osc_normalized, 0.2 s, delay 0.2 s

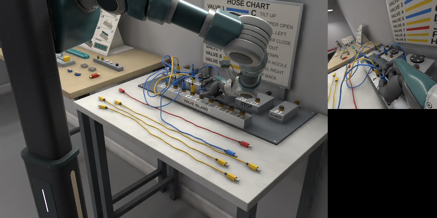R 432 -254 63, -17 80 -58, 96 28 10, 0, tips 20 37 105, 21 59 108, 6 45 62, -10 43 55, -22 42 50. Base. Camera -656 -643 600, 79 39 -46, 43 -90 -2

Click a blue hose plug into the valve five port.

[0.001, 0.003, -0.002, 0.000, 0.000, 0.000, 0.99, 0.000, 0.000, 0.000, 0.000, 0.002, -0.010, 0.000, 0.000, 0.000, 0.000, 0.000, 0.000, 0.000, 0.000, 0.000, 0.000, 0.000, 0.000]
